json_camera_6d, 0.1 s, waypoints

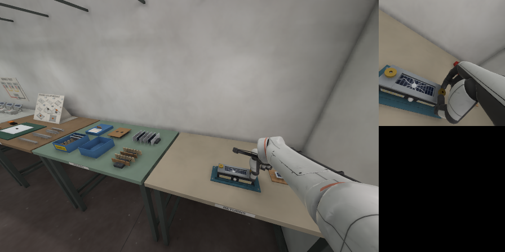R 325 246 653, 2 88 47, 48 -42 77, 9, tips 24 46 154, 25 87 156, 9 64 88, -14 61 80, -31 59 72. Base. Camera 576, 0 -89 -45
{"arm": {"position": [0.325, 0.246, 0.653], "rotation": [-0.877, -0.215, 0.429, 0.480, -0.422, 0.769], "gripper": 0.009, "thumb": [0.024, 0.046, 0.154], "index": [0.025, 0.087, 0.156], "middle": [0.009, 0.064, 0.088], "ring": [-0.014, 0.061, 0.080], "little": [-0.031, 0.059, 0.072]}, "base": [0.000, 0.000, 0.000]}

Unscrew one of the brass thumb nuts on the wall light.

{"arm": {"position": [0.325, 0.246, 0.652], "rotation": [-0.945, -0.150, 0.292, 0.328, -0.461, 0.825], "gripper": 0.000, "thumb": [0.025, 0.049, 0.153], "index": [0.026, 0.081, 0.154], "middle": [0.009, 0.063, 0.089], "ring": [-0.014, 0.061, 0.079], "little": [-0.031, 0.059, 0.072]}, "base": [0.000, 0.000, 0.000]}
